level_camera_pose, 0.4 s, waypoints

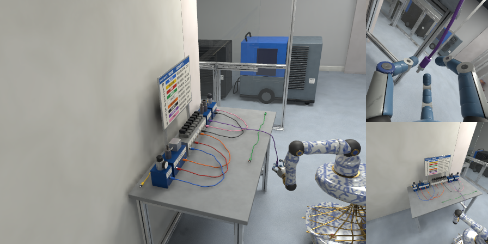R 627 1326 1835, -3 1 100, 99 -14 3, 38, tips 0 -27 147, 23 13 147, -23 13 147. Base. Camera 1928, -3 45 89, 100 7 0
R657832709497501600599486503038t500500500i500500500m500500500 B500500500

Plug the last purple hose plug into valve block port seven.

R656832713497502600599487503037m501500500
